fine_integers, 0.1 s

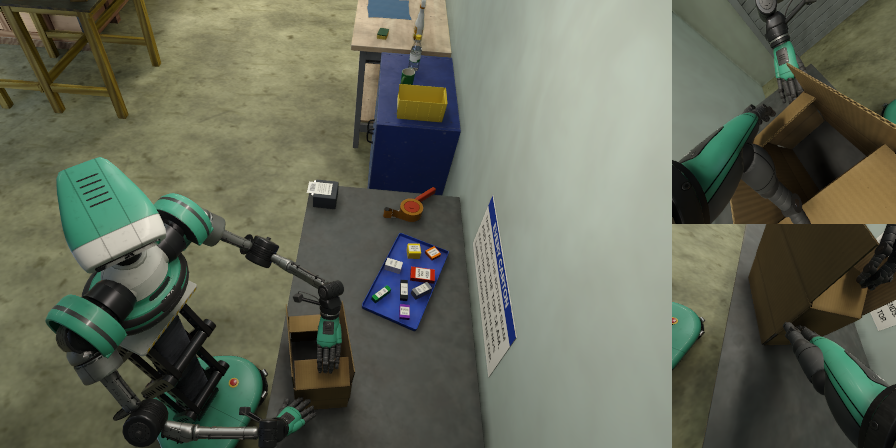R 527 -103 910, -1 -12 -99, 16 98 -12, 29, tips 55 104 75, 27 143 98, 5 154 102, -17 141 102, -40 123 85. L 539 146 1029, -2 7 -100, -37 93 7, 96, tips 15 36 106, 21 -130 107, 4 -130 108, -13 -131 104, -31 -124 85. Base. Camera 819 -485 2457, -24 60 -76, 91 41 3
52661,-10266,91012,-2572,-31242,1818,2938,5530,10385,7472,2666,14293,9762,455,15353,10185,-1696,14143,10191,-3995,12273,8497,53922,14608,102870,5833,-30729,-1127,9600,1504,3597,10622,2140,-13006,10723,406,-13019,10816,-1256,-13134,10415,-3050,-12397,8476,0,0,0

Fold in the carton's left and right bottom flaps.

49678,-8797,91074,-3722,-31046,1795,3009,5552,10422,7498,2732,14388,9650,455,15380,10165,-1724,14447,9786,-4022,12248,8488,52860,15932,102935,5816,-30781,-1057,9577,1522,3607,10617,2132,-13003,10728,466,-13034,10812,-1273,-13105,10466,-3076,-12486,8348,3,4,0
